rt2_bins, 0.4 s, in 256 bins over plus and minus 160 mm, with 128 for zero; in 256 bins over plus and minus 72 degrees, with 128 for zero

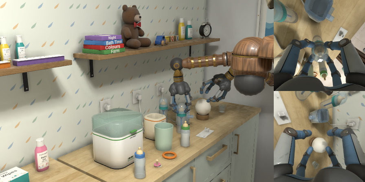R 623 -174 1051, 62 25 -74, 67 -66 34, 77, tips 0 -48 178, 49 0 179, 0 49 179, -49 0 179. L 641 53 1003, -3 -12 -99, -7 -99 13, 53, tips 0 36 178, 36 0 178, -1 -36 178, -36 0 178. Base. Camera -605 1354 1561, 77 -59 -24, -61 -79 -2

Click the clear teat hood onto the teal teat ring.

0 128 128 128 128 128 128 154 128 128 128 128 128 128 128 128 128 128 128 128 129 128 129 128 128 128 205 128 128 128 128 128 128 128 128 128 128 128 128 128 128 128
